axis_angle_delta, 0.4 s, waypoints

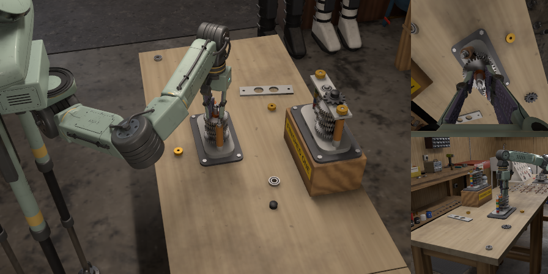R 665 -9 133, 0 0 -100, -86 52 0, 22. Base. Camera 459 -1108 1054, 11 73 -68, 98 -19 -4

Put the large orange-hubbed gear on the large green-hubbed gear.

position: 0.0 0.0 0.0; gripper: 3.7
base: 0.0 0.0 0.0
